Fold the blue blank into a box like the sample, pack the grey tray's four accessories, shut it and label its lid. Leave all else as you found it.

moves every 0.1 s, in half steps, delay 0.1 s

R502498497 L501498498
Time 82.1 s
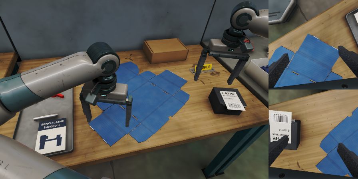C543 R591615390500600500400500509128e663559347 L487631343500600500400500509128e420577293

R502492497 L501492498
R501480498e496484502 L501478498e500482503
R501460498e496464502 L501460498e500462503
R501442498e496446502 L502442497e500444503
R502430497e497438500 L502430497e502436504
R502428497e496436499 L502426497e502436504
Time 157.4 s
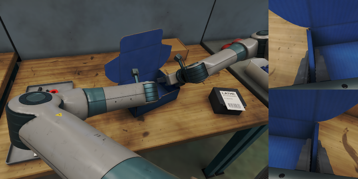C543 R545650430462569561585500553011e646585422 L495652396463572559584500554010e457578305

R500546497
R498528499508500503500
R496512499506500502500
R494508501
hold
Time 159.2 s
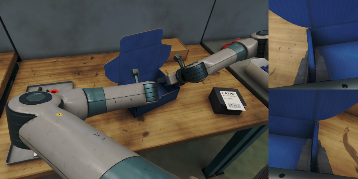C543 R544651430461570560584500554010e646585422 L495652396462571559584500554010e458578305

R506542499511500505500e498534493
R507544498
R507546498
hold
R504534501
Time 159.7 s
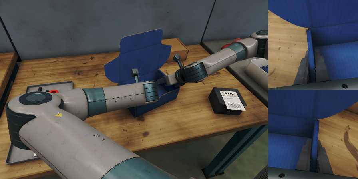C543 R544652430462571559585501553010e646585422 L495652396462572559584500554010e458578305

R503526502511500505500
R500516503508500503500
R500508503508500503500
R499502504
hold
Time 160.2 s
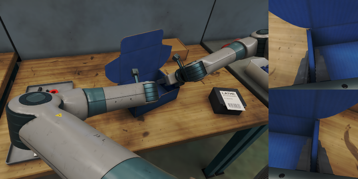C543 R545652429463573558584500553010e645584422 L495652396462572559584500554010e457578305

hold
hold
hold
hold
R500500500500500500500 L500500500500500500500
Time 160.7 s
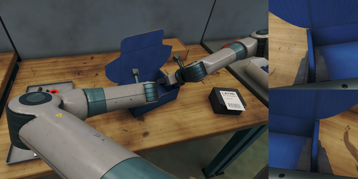C543 R545652429463572559584500554010e645584422 L495652396462571559584500554010e457578305

hold
hold
hold
hold
R501498498500500500500 L501498498500500500500
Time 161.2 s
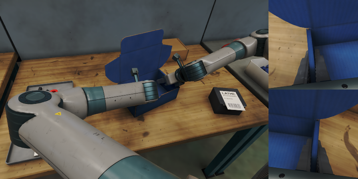C543 R545652430463572558584500554010e646584422 L495652396462572558584500554010e457577305

hold
hold
hold
R500498497500500500540 L501498498502500501540
R500498497500500500540 L500498497502500501540
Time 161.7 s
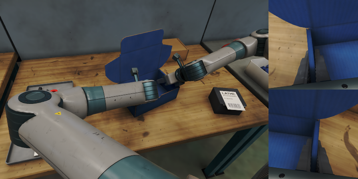C543 R545652430463573557584500554021e646583422 L495652396463573558584500554030e457577305

R501500498500500500531 L500500497500500500540
L500500497500500500540
R501498498 L500500497500500500540
L501498498502500501530
hold
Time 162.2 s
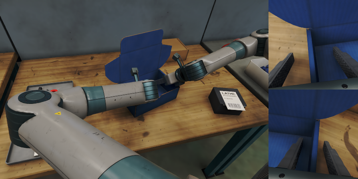C543 R545652430463573557584500554052e646583422 L495652396463573558584500555120e457577305

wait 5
L500500497
R502498497
hold
hold
hold
hold
L500498497 B500500499
B500501497
B500502495
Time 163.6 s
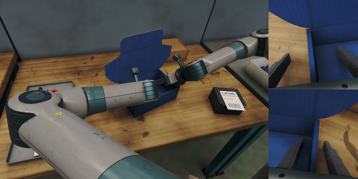C543 R545652430463573557584500554052e647583422 L495652396463573558584500554120e457577306

B501504493
B501504490
B501505488
B501505487
B501506486
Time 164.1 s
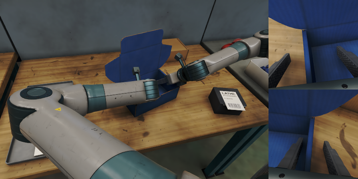C543 R549652431465573559586500551052e650584420 L497652398465573559586500551120e457577310

B501507484
B501507483
B501507482
B501507482
B501508482
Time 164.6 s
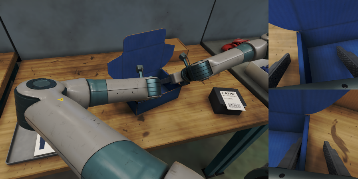C543 R555652432468573561589500546052e656584415 L502652403468573561589500546120e456577318

B501507483
B501507483
B501506484
B501506485
B501506487
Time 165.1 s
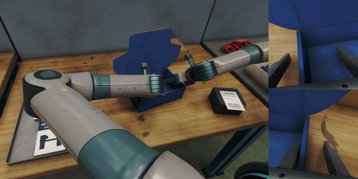C543 R562652433472573562592500540052e662584410 L507652408472573563591500541120e456577325

B501505488
B501504490
B501503492
B500503494
hold
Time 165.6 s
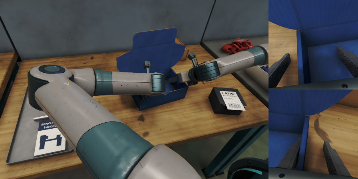C543 R566652434475573563593500537052e665584407 L510652410474573564593500537120e456577329

hold
B501501498
B501502496
B501503493
B500504490
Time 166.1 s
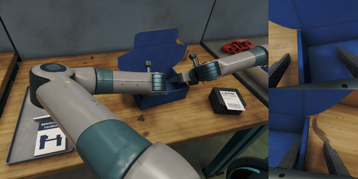C543 R567652434475573564593500536052e665584406 L511652411475573564593500536120e456577331

B500505488
B501506486
B501506485
B501507483
B501507483
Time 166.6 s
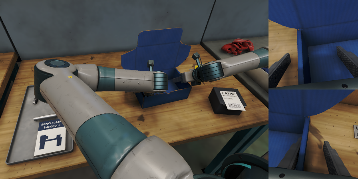C543 R573652435478573565595500531052e670584402 L516652414478572565595500532120e457577337

B502507483
B501507483
B501507483
B501506485
B501505487
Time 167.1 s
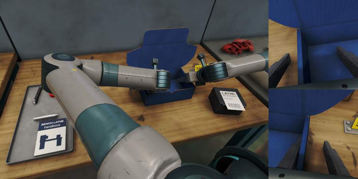C543 R581652435483573566597500525052e674583396 L522652418483572567597500525120e458577345

B501504489
B501504491
B500503494
B500502496
B500501497
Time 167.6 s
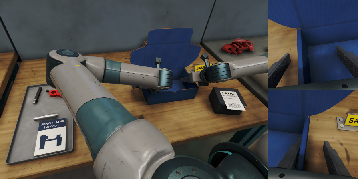C543 R584652435485573567598500522052e677584393 L525652420485572567597500522120e459577348

B501502495
B501504491
B501505488
B500505488
B500503492
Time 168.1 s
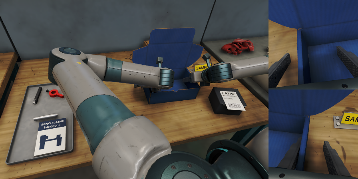C543 R587652435487573567598500519052e679584390 L528652422486572568598500520120e460577352

hold
hold
hold
L496470495
L487444488498500499500
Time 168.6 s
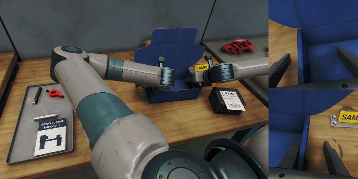C543 R588652435487573567598500518052e679584390 L529652422487572568598500519120e460577353

L457430461492498497500
L422436430484498495500
L390454404478498493500
L370474387473498493500
L363488379472496491500
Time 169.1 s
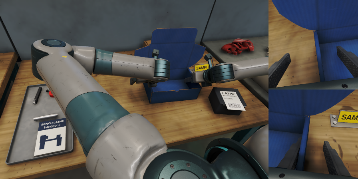C543 R588652435487573567598500518052e679584390 L517641412488578562598499520120e445567340

L360496377469496492500
L349500374468494494500
L331502366464494496500
R503500500500500500500 L504498501500502500500
R503500500 L504496501
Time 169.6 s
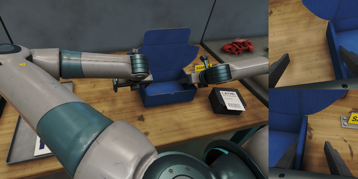C543 R581650430484573566597501523058e674583392 L505640400491584553598496522126e436564330

L501496498500504500503
hold
hold
L500498497500502500500
hold
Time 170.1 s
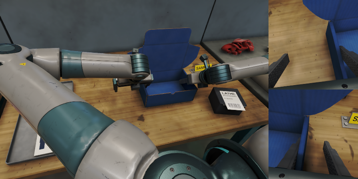C543 R580650430483573566597501524053e674584392 L505640400492584553598496521128e435564329

R504500501 L500500497500500500492
R504502501 L498502499
R504504501 L497506498
R502506501 L498508499
R496504499 L503506500
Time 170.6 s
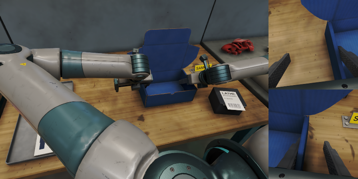C543 R580651430483573566597501524053e674584392 L505640400492584553598496521121e435565329

R485498497 L513500502
R478484489498502503500 L520484500
R478460479495504506500 L522458491
R484438471487514515500 L511430476501494496500
R493420465476534529500 L490408453499476484500
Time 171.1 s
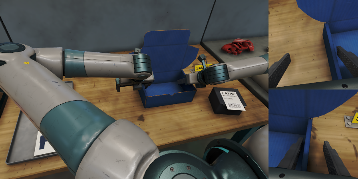C543 R577648428483574565597503522052e671583393 L508638400492584553598496521120e437563331

R502416464465552544500 L465406432496454472500
R505418466459566552500 L444428421494432458500e449474418
R511426471457574555500 L428456419491418451500e444492404
R516434475454580553500 L420480419489408447500e444506397
R523444479453582550500 L414490422488404449500e446508391
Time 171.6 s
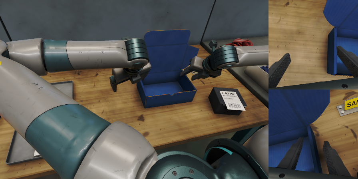C543 R577633422481582554593533482052e675580392 L499624387493588548581477554120e427558316

R530450483453584547500 L414496422487400451500
R538456486452586544500 L411496425487398453500
R547460487453588540500 L409498428488398456500
R552464491451588536500e535498486 L407500431488398459500
R558470493452590532500e538494486 L407504431486396462500
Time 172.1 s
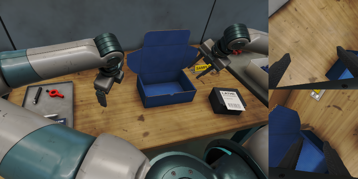C543 R583624419481591537553542426052e680581390 L482623373495593536520466592120e418560294

R561474495451590529500 L405504433486396465500
R565478496451592526500 L405504433484394468500
R567478497452592522500 L405502433484394471500
R568480498451594516500 L405502433485394474500
R568480498452594512500 L405502433485392477500e495502422
